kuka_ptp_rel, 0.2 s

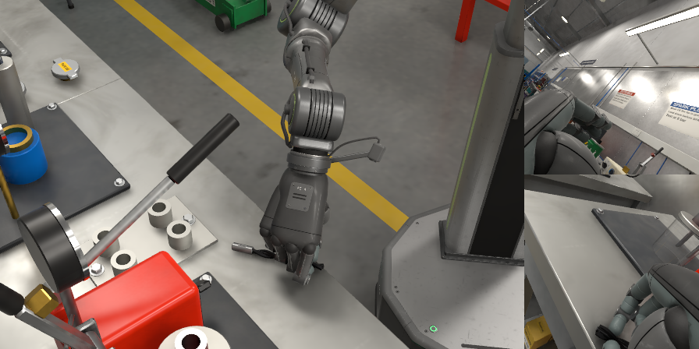R joints -2 33 106 23 -66 22, 535 -468 0, 1 5 -100, 98 -20 0, 1, tips 21 42 127, 22 68 129, 7 54 74, -12 50 67, -26 49 61. L joints -4 14 100 24 11 61, 631 332 194, 83 -56 3, -49 -76 -43, 114, tips 18 13 147, 25 -124 148, 5 -124 149, -15 -125 145, -33 -123 122. Torso joints 917. Camera 1212 -440 855, -71 -10 -69, -13 99 -1

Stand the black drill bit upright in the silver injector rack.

R: PTP_REL {A1 0.79, A2 0.05, A3 3.21, A4 -3.06, A5 -4.55, A6 0.29}
R: GRIP(0.2)
R: SET_thumb({thumb_x -0.1, thumb_y 1.7, thumb_z -0.4})
R: SET_index({index_x -0.1, index_y -1.7, index_z 0.1})
R: SET_little({little_x -0.5, little_y 1.0, little_z -0.1})
